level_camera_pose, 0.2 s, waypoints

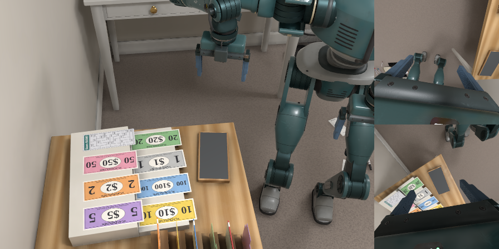R 91 761 855, 2 100 0, 98 -2 -20, 110. L 426 791 652, 0 100 0, -98 0 20, 110. Base. Camera 1809, 0 75 66, 100 0 0
R523690464502600500598498480110 L607698413500600500402500520110 B500500500

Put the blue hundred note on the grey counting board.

R521696459492600500598508483064
